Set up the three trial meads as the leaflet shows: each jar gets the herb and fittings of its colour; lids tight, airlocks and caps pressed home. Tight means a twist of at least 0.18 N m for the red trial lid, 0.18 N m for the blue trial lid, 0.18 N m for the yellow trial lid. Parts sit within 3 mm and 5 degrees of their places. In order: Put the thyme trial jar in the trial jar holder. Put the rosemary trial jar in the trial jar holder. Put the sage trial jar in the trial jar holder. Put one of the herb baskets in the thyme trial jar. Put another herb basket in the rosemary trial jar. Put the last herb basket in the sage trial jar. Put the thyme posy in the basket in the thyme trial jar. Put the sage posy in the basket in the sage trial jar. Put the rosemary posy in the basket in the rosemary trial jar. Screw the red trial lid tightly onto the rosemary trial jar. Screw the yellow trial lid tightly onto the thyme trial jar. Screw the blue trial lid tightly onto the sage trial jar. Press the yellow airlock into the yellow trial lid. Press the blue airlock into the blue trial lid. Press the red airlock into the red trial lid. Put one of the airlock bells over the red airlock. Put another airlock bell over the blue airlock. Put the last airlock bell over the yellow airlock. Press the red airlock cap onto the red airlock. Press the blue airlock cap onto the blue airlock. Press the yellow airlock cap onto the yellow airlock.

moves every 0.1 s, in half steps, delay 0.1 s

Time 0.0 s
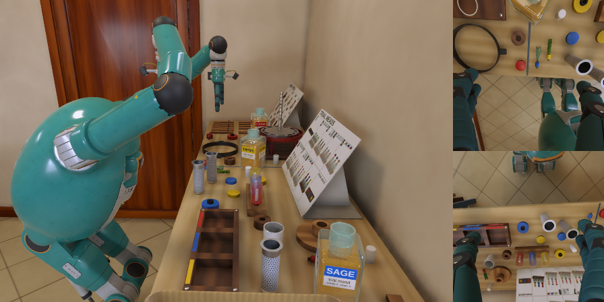C520 R453557498499600500502500600126t500425646i512574647m488574647e468533434 L489569580500600500499500400126t500575645i512426647m488426647e447545631

hold
R500494500 L500494500
R498482500e498484502 L498480500e496480499
R496464501500500498500e494464501 L498462500500500498500e492462500
R496450501e488450500 L498448500e490450498
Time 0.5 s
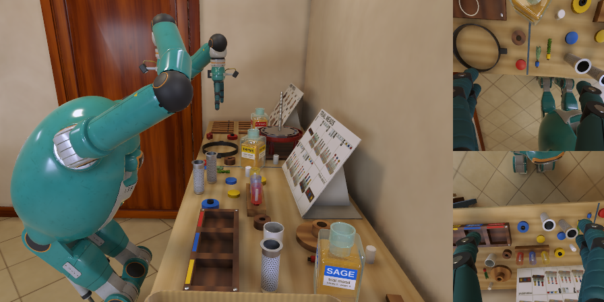C520 R452552498500600500502500600126t500425646i512574647m488574647e467529434 L489564580501600500499500400126t500575645i512426647m488426647e447541630

R496444499500500498500e485448501 L496442499500500498500e495454495
R498448500e484450499 L498446500e495456495
R498456500e486454499 L500454500e495458497
R500458500e486456497 L498458500500500500500e493458496
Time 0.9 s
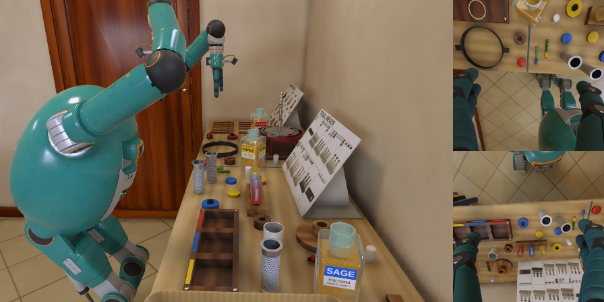C520 R451541498501600500502500600126t500425646i512574647m488574647e464518434 L488552580502600500499500400126t500575645i512426647m488426647e446530629

R500458500e484456497 L498460500e491458496
R500462500e484460497 L500462500e493460494
R502466500e482462496 L502466500e491462494
R504474499e482472496 L504478501500500502500e493468494
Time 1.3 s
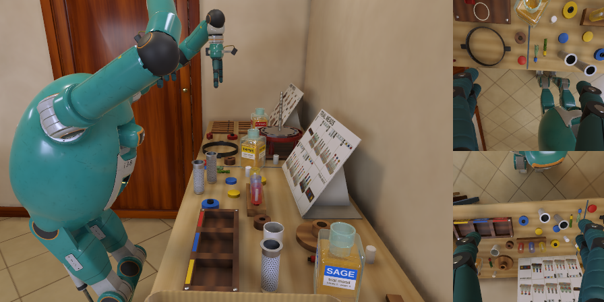C520 R451532498501600500502500600126t500425646i512574647m488574647e460509433 L488543580502600500499500400126t500575645i512426647m488426647e444521628

R509492498499500504500e489486494 L506498499499500504500e495480495
R508502500 L506506499
hold
hold
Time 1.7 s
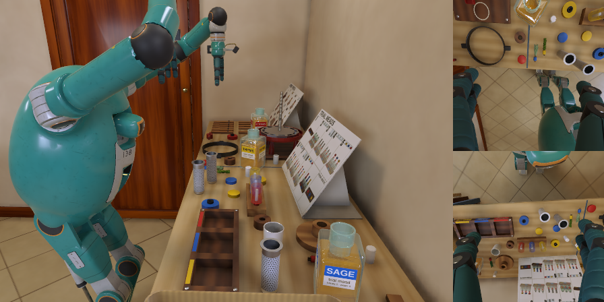C520 R453532498499600500502500600126t500425646i512574647m488574647e459508432 L489544580500600500499500400126t500575645i512426647m488426647e443518627

hold
R498496502t500501500i500499500m500499500 L496492501
R507494507500504500500t500509500i500491500m500491500e491484502 L490484508e489486504
R519494518500510500500t500509502i500498501m500498501e485472503 L482476519e473474511
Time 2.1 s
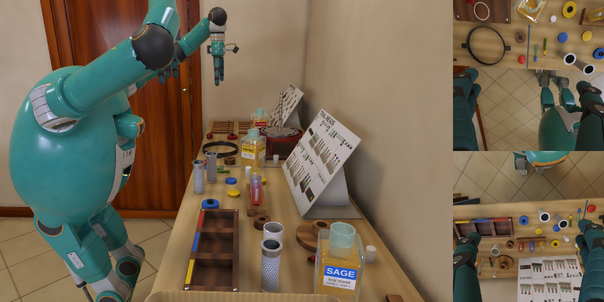C520 R453531499499600500503500600126t500427646i512571647m488571647e458507433 L488542580500600500499500400126t500575645i512426647m488426647e442518628

R533520531500514498500t500514504i500489503m500489503e487472505 L461490541e445474532
R545554542500516498500t500502499i500497499m500497499e490478508 L443514560e423492550
R552570547500518500500i500497499m500497499e495484515 L435526569
R552570547500518498500i500501498m500501498e505498526 L436530567
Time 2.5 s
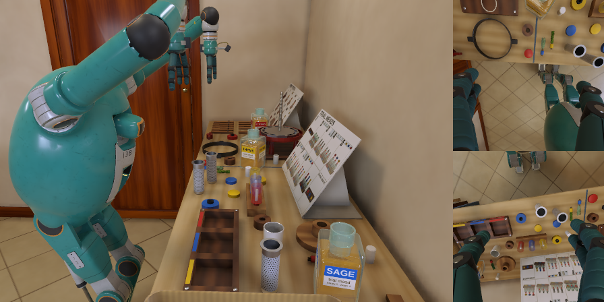C520 R462540507499600499515501599110t500436647i512564648m488564648e456502435 L477544592500600500499500400126t500575645i512426647m488426647e427516637

R552574545502518498500t500500499i500498499m500498499e518518532 L436534567
R550574545502518498500t500505502i500496501m500496501e525532538 L438534565
R550578545500520498500t500520502i500484502m500484502e527538540 L436536565
R548576544500520498500t500504500i500498500m500498500e523536539 L439532561
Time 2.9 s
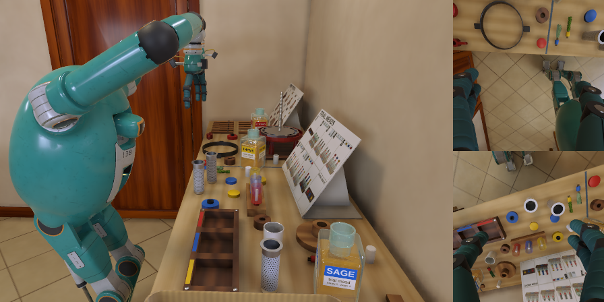C520 R472555516499600500527500596107t500437647i512562647m488562647e460506441 L465551604500600500499500400126t500575645i512426647m488426647e411518644

R549578542500518498500t500511501i500492501m500492501e522540541 L449526551
R549576542500518498500t500490498i500507498m500507498 L464518538
R545578540502518498500 L482510521
R540578535502516498500
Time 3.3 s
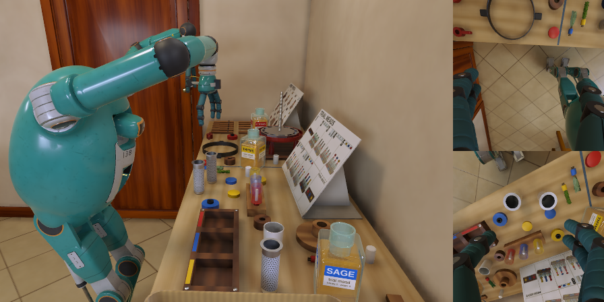C520 R484574526500600500542500591101t500441647i512559647m488559647e466517453 L455556615500600500499500400126t500575645i512426647m488426647e392520647

R528570522500514498500 L500500500
R512552511500510498500
R504530503500506500500
hold
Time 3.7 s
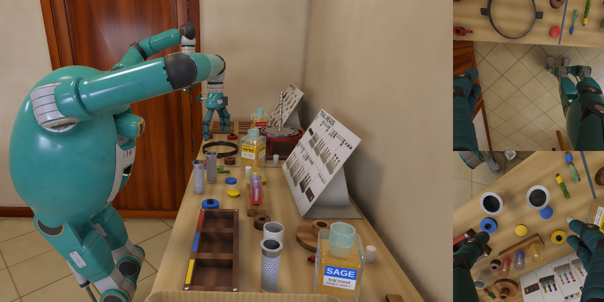C520 R487586529500600500548500587107t500437646i512561646m488561646e467523457 L455556615500600500499500400126t500575645i512426647m488426647e392520647

R500500500
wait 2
B502503500
B505507500
B509513500
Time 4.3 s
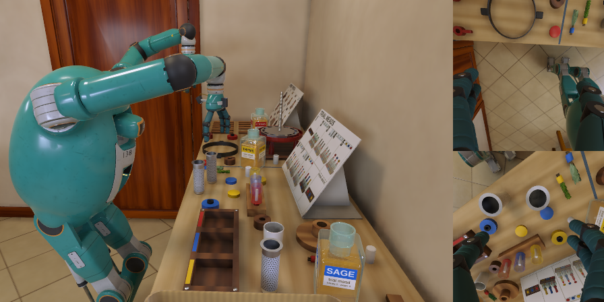C520 R488586529500600500549500587107t500437646i512562646m488562646e468524457 L455556615500600500499500400126t500575645i512426647m488426647e392520647

L503502505500500500500 B512518500
B515523500
B518527499
B520530499
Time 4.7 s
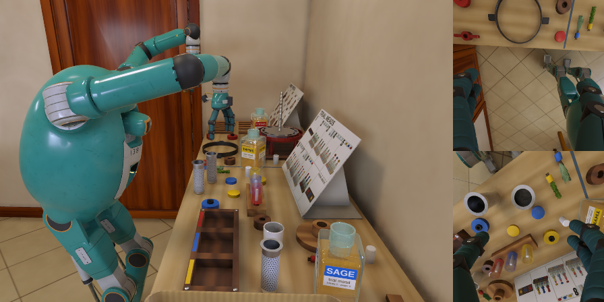C520 R493586537500600500549500587107t500437646i512562646m488562646e473524465 L460556622500600500499500400126t500575645i512426647m488426647e397520654

B521533500
B523535500
B524536500
B524536500
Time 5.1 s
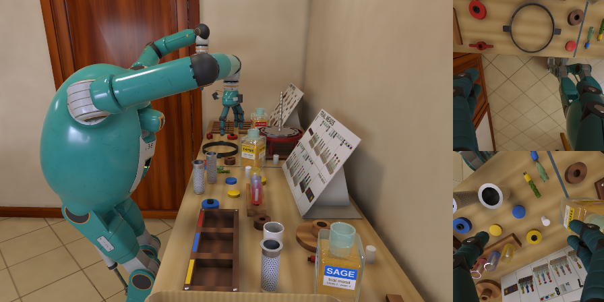C520 R504586553500600500549500587107t500437646i512562646m488562646e485524482 L471556638500600500498500400126t500575645i512426647m488426647e410520672

B524536499
B523534499
B522533500
R500500500 B520530500
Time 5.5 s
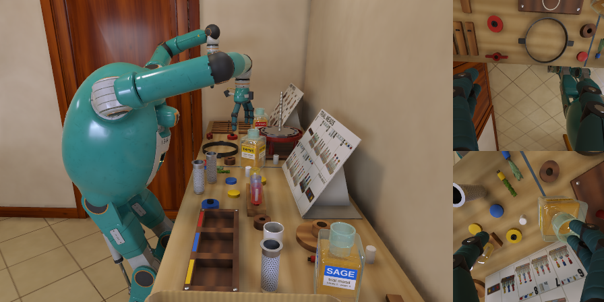C520 R513586566500600500549500587107t500437646i512562646m488562646e493524494 L481556651500600500498500400126t500575645i512426647m488426647e418520684

B517526500
B514522500
B512518500
B509513499
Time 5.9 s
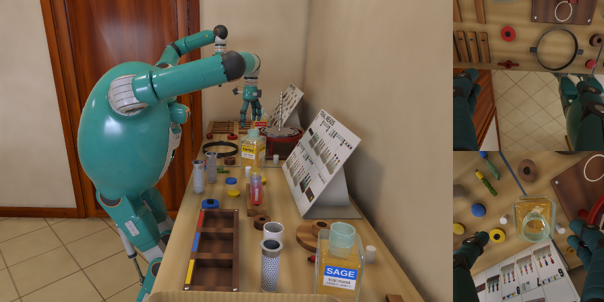C520 R522586578500600500549500587107t500437646i512562646m488562646e501524505 L489556663500600500498500400126t500575645i512426647m488426647e426520695

B505507500
hold
hold
hold
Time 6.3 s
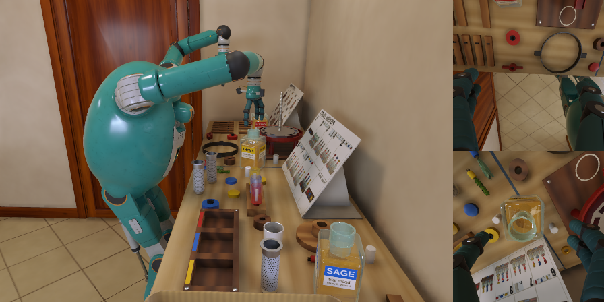C520 R524586582500600500549500587107t500437646i512562646m488562646e504524509 L492556667500600500498500400126t500575645i512426647m488426647e429520699

hold
hold
R504524491
R506550481500498500500
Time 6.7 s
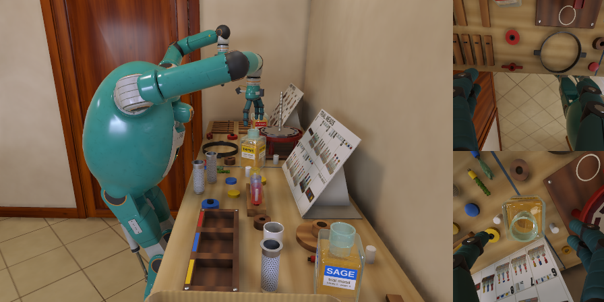C520 R524586581500600500549500587107t500437646i512562646m488562646e504524509 L492556666500600500498500400126t500575645i512426647m488426647e429520699

R505576485
R503592495
R500582500e505540503
R500560500e503526505
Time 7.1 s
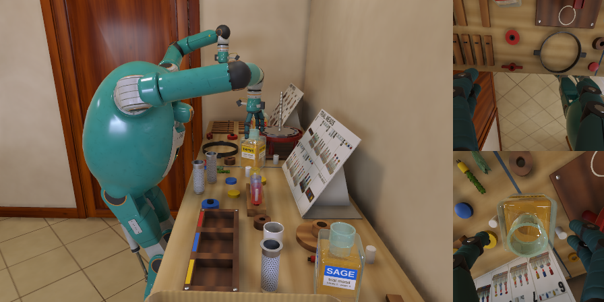C520 R525601578500600500548500588107t500437646i512562646m488562646e506533507 L492556666500600500498500400126t500575645i512426647m488426647e429520699

R500538500
R500528500
hold
R500504500
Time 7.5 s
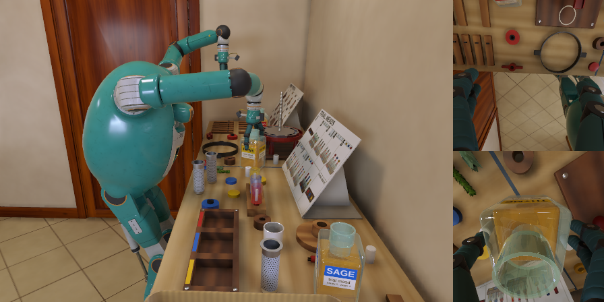C520 R525611579500600500548500588107t500437646i512562646m488562646e506537507 L492556666500600500498500400126t500575645i512426647m488426647e429520699

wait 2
Rt500505500i500495500m500495500
Rt500513500i500488500m500488500
Ri500488500m500488500
Ri500488500m500488500
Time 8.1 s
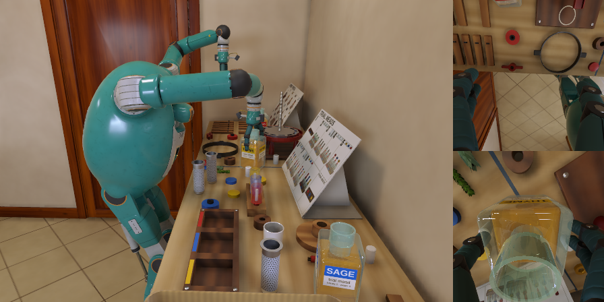C520 R525612579500600500548500588093t500445646i512555646m488555646e506538507 L492556666500600500498500400126t500575645i512426647m488426647e429520699

Rt500497500i500499500m500499500
Rt500504501i500495501m500495501
Rt500519500i500485500m500485500
Rt500537495i500470497m500470497
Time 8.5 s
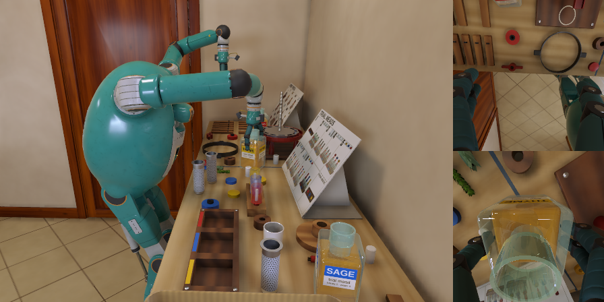C520 R525612579500600500548500588085t500446646i512549647m488549647e506538507 L492556666500600500498500400126t500575645i512426647m488426647e429520699

Ri500471496m500472496
Rt500537493i500469495m500470495
R500494500t500536494
R500472500500502500500
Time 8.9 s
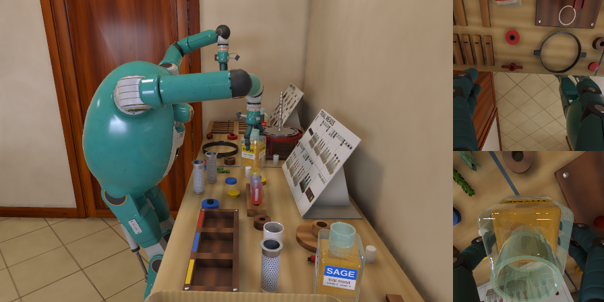C520 R525612578500600500548500588081t500449646i512548647m488547647e506538507 L492556666500600500498500400126t500575645i512426647m488426647e429520699

R500442500500504500500
R498408498500508500500
R496388489500512500500
R489400461500516500500e488440459
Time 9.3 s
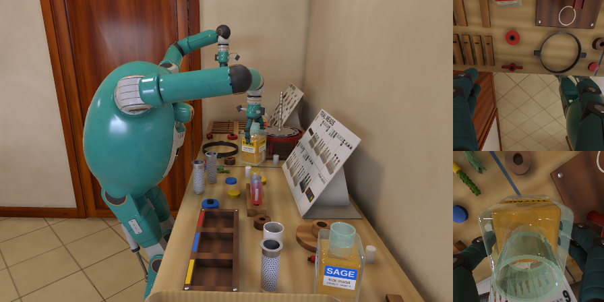C520 R525602578500600500551500586081t500449646i512548647m488547647e506532506 L492556666500600500498500400126t500575645i512426647m488426647e429520699

R486424430500516500500e486450430
R482452409500516502500e481466411
R481462400500516500500e476474405
R479474400500516500500e470482404
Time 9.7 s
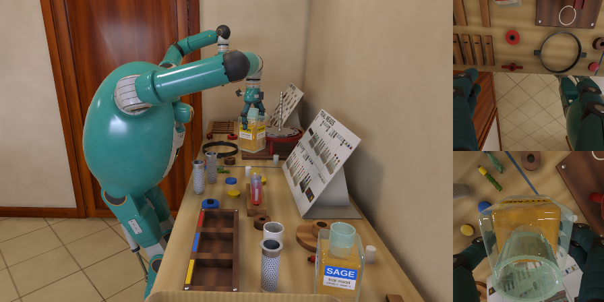C520 R522586565500600500561500579081t500449646i512548647m488547647e503522492 L492556666500600500498500400126t500575645i512426647m488426647e429520699

R478482398500516502500e464490403
R478484398500516502500e458492406
R478486398498516502500e451492409
R478490396498516502500e444494411
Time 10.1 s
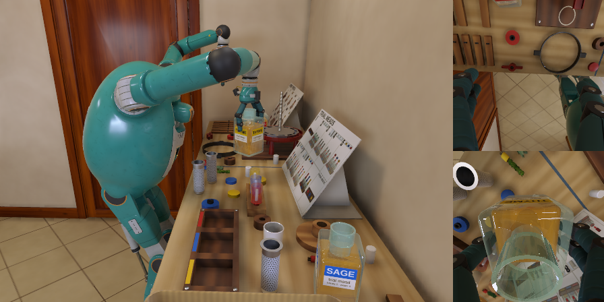C520 R517582540500600501571499570081t500449646i512548647m488547647e492520465 L492556666500600500498500400126t500575645i512426647m488426647e429520699

R478488396500516500500e437496416
R478490398500516500500e431498419
R478492398500516500500e427498428
R478492396498516502500e422500431
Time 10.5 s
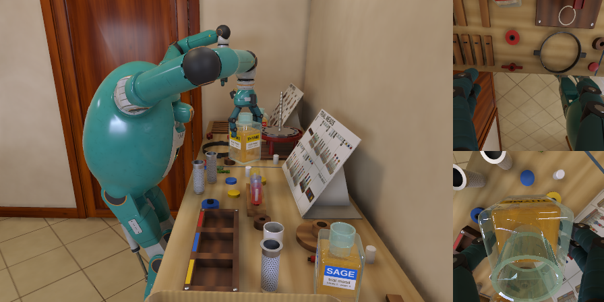C520 R513581520500600501578499562081t500449646i512548647m488547647e481520451 L492556666500600500498500400126t500575645i512426647m488426647e429520699

R478492398498516502500e420502439
R480492398500516500500e413502444
R478494396500516500500e410502451
R478494398500516500500
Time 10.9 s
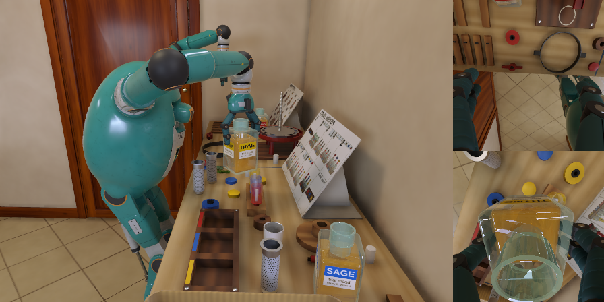C520 R509581497500600501585499552081t500449646i512548647m488547647e463520437 L492556666500600500498500400126t500575645i512426647m488426647e429520699

R478494398500516502500
R480490398498516502500
R478492398498516500500
R478496396500516500500
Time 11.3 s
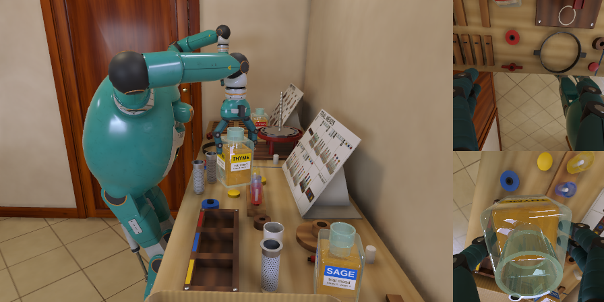C520 R504580471500600500592500540081t500449646i512547647m488547647e439521428 L492556666500600500498500400126t500575645i512426647m488426647e429520699

R478498396500518500500
R477498400498516500500
R477498400498516502500
R480498398500516502500
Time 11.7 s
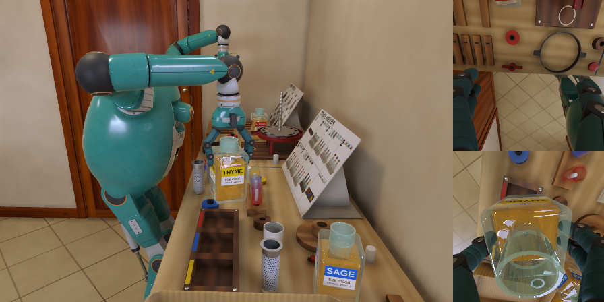C520 R500581451501600501596499530081t500449646i512547647m488547647e428522427 L492556666500600500498500400126t500575645i512426647m488426647e428520699

R480498398500516500500e464508499
R478500398498516500500e469506500
R478502398498516500500
R477506400500516500500
